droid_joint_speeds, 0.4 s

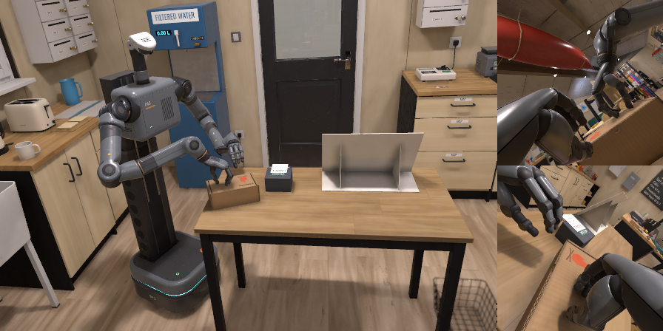R joints 26 46 -47 124 32 -67 31, 506 -60 901, 1 0 -100, 81 59 0, 25, tips 19 25 124, 25 67 124, 6 67 125, -14 67 121. L joints -13 42 -32 114 -10 15 38, 480 88 916, 56 -59 -58, -41 41 -81, 27, tips 17 -25 123, 25 -67 125, 6 -68 125, -14 -67 121. Torso joints 676. Base. Camera 1503 -1241 1725, -52 73 -44, 83 54 -8

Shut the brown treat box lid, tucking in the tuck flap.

[-0.03, -0.02, -0.03, -0.07, -0.04, 0.07, -0.02, 0.75, -0.003, 0.001, 0.000, 0.000, 0.000, 0.000, 0.000, 0.000, 0.000, 0.000, 0.000, 0.000, 0.54, 0.48, -0.02, -0.60, 0.32, 0.71, 0.37, 0.78, 0.000, -0.011, -0.002, -0.001, 0.007, -0.001, 0.000, 0.006, -0.001, 0.000, 0.000, 0.000, -0.001, 0.000, 0.000, 0.000]
